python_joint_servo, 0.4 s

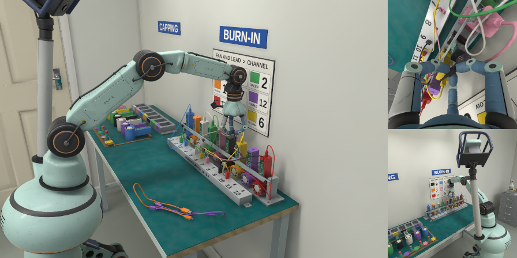R joints 9 38 58 0 74 -11, 600 -98 183, -1 -2 -100, 100 4 -1, 13, tips 0 -14 132, 14 8 131, -11 8 132. Torso joints 208. Base. Camera -134 -1077 683, 45 81 -37, 87 -49 -1
arm.servo_j([0.153, 0.659, 1.019, 0.004, 1.294, -0.194])
arm.gripper.move(0.013)
arm.move_thumb(0.000, -0.014, 0.132)
arm.move_index(0.014, 0.008, 0.131)
arm.move_middle(-0.011, 0.008, 0.132)
torso.move(0.208)
base.move(0.000, 0.000, 0.000)

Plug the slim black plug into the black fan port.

arm.servo_j([0.154, 0.650, 0.987, 0.004, 1.334, -0.195])
arm.gripper.move(0.000)
arm.move_thumb(0.000, -0.010, 0.130)
arm.move_index(0.012, 0.007, 0.130)
arm.move_middle(-0.007, 0.005, 0.129)
